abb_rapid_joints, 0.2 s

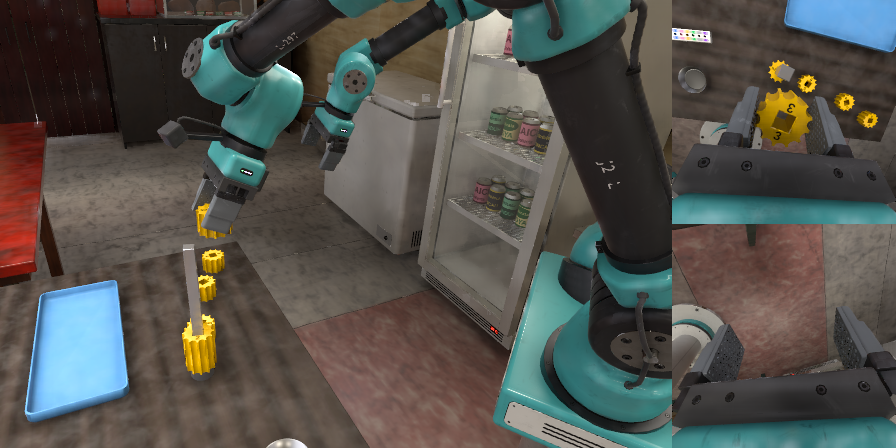R joints -10 36 95 149 -33 -28, 661 -80 255, 37 10 -93, 80 -55 26, 94. L joints 5 22 100 124 -51 83, 586 354 296, 25 38 -89, 83 -55 0, 48. Camera 156 800 602, 40 -79 -46, -88 -48 5
T_ROB_R: MoveAbsJ [-9.7,36.2,95.0,148.8,-33.1,-27.7], vmax, fine, tool0;
T_ROB_R: g_MoveTo 94.0;
T_ROB_L: MoveAbsJ [4.6,21.9,100.1,124.3,-51.0,83.2], vmax, fine, tool0;
T_ROB_L: g_MoveTo 48.2;

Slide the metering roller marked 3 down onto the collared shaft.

T_ROB_L: MoveAbsJ [5.8,22.6,98.4,124.7,-50.7,81.4], vmax, fine, tool0;
T_ROB_L: g_MoveTo 39.7;
